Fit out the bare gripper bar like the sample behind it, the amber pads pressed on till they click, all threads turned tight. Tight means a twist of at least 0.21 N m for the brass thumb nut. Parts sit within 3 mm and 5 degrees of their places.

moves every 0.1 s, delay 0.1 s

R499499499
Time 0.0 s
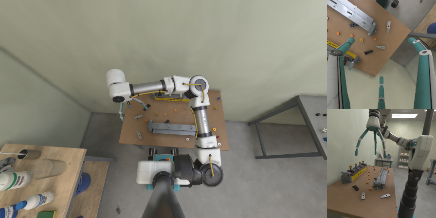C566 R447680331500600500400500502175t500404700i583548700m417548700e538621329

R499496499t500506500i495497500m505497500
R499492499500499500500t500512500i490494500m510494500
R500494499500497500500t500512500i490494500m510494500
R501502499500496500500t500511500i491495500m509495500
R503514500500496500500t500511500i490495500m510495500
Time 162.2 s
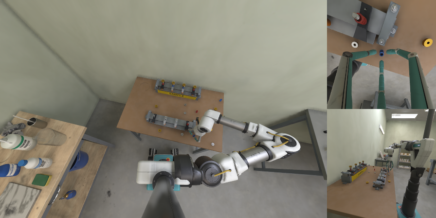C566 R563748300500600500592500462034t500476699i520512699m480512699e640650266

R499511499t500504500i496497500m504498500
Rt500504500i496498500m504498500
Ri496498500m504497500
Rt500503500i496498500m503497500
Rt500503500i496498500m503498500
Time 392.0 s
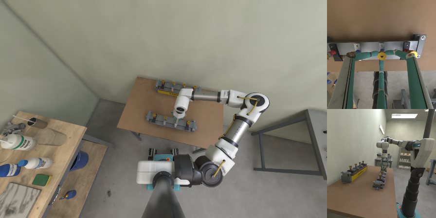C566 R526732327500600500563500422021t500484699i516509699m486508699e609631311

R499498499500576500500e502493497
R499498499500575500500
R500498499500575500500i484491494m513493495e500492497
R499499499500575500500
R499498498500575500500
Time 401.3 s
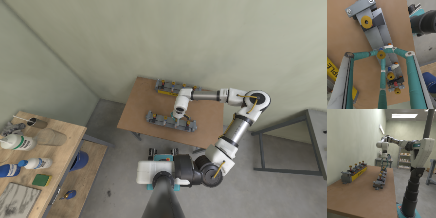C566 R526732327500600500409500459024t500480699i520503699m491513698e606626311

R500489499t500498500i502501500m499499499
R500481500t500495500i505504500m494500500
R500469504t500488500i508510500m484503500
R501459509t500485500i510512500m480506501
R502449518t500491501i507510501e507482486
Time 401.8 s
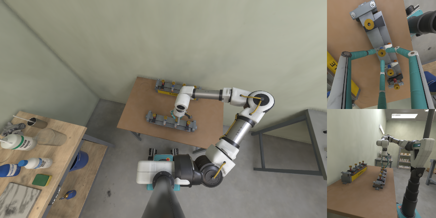C566 R526725328500600500409500459043t500470699i526510699m479515698e608624309

R504444524m494502501e506482486
R504443528e503482488
R505447528e502485490
R504456525i500501500
R503467521m499500500
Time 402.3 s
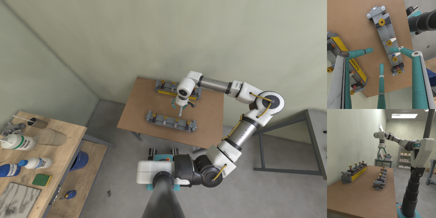C566 R528703339500600500409500459059t500464700i531517700m469519700e609617305

R501480513
hold
hold
hold
R499499499
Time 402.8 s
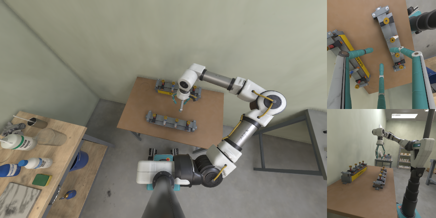C566 R529696344500600500409500459060t500464700i531518700m468519700e608614304

hold
hold
hold
R499499499
hold
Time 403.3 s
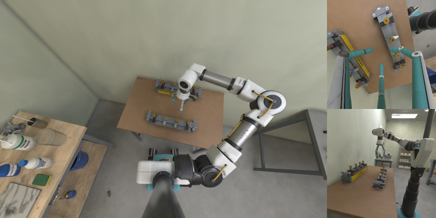C566 R529696344500600500409500459060t500464700i531518700m468519700e608614304

hold
hold
hold
hold
hold
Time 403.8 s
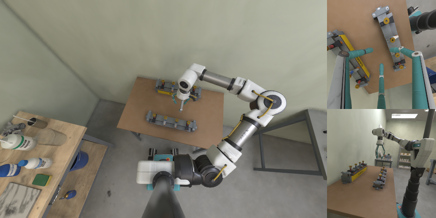C566 R529696344500600500409500459060t500464700i531518700m468519700e608614304

done
